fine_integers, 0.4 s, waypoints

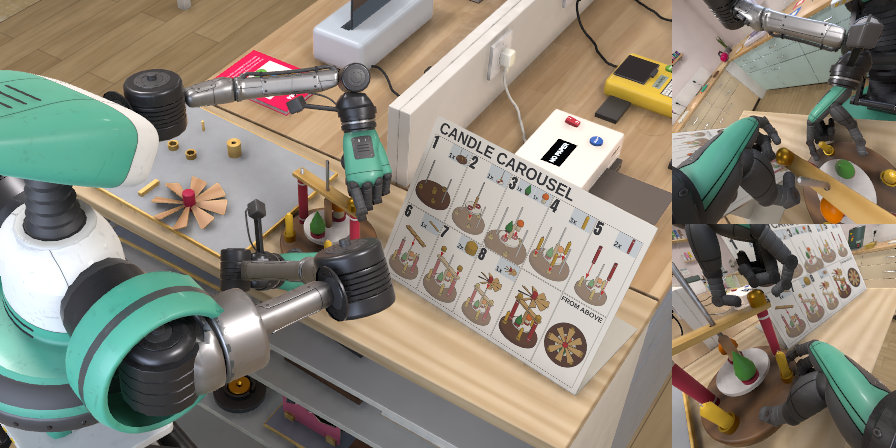R 489 58 30, 59 48 -65, 64 -77 2, 51, tips 22 2 125, 19 92 126, 6 44 72, -10 40 65, -21 39 59. L 550 32 140, 0 0 -100, 48 88 0, 28, tips 17 -17 107, 16 -77 107, 7 -43 74, -10 -40 64, -22 -40 57. Base. Camera -289 -935 1277, 47 57 -68, 77 -64 -1
48871,5835,2974,-24684,-9088,-11469,5080,2244,225,12472,1940,9248,12574,620,4361,7233,-1019,4042,6510,-2146,3933,5875,55006,3235,13951,-7834,-30423,35,2817,1673,-1691,10661,1630,-7707,10712,666,-4309,7374,-965,-4009,6419,-2181,-4005,5750,0,0,0

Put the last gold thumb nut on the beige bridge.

48860,5763,1913,-24775,-9037,-11100,5002,1525,294,12464,1478,9146,12555,623,4366,7181,-1022,4039,6515,-2111,3937,5885,55200,3408,20563,-7689,-30419,7,2788,1666,-1656,10644,1634,-7714,10707,666,-4304,7425,-965,-4021,6567,-2146,-3969,5863,41,17,-1
